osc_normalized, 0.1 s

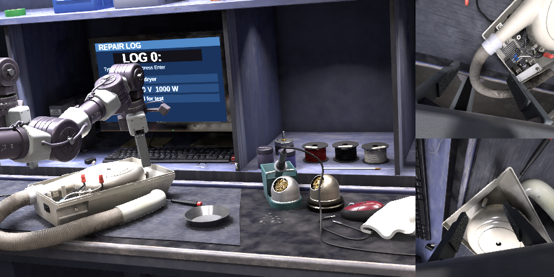R 736 -320 1024, 14 -2 -99, -83 -54 -11, 75. L 508 -79 1078, 0 0 -100, 0 -100 0, 104. Camera -829 -1184 1507, 89 38 -24, 37 -92 -10

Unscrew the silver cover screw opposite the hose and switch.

[0.014, -0.005, -0.003, -0.003, 0.011, -0.001, 0.25, 0.000, 0.000, 0.000, 0.000, 0.000, 0.000, -1.00]
